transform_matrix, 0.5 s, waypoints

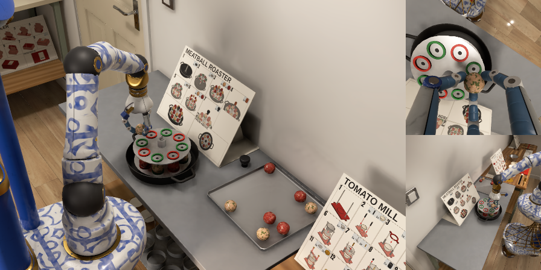R 404 319 145, -1 0 -100, 0 100 0, 32, tips 0 -23 146, 21 12 146, -21 12 146. Base. Camera -262 -990 1235, 46 65 -61, 82 -58 0
matrix: -1.000 0.000 -0.011 0.404 0.000 1.000 0.004 0.319 0.011 0.004 -1.000 0.145; gripper: 0.032; thumb: 0.000 -0.023 0.146; index: 0.021 0.012 0.146; middle: -0.021 0.012 0.146
base: 0.000 0.000 0.000

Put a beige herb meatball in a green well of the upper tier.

matrix: -1.000 0.000 -0.012 0.405 0.000 1.000 0.003 0.320 0.012 0.003 -1.000 0.102; gripper: 0.031; thumb: 0.000 -0.024 0.146; index: 0.022 0.012 0.146; middle: -0.022 0.012 0.146
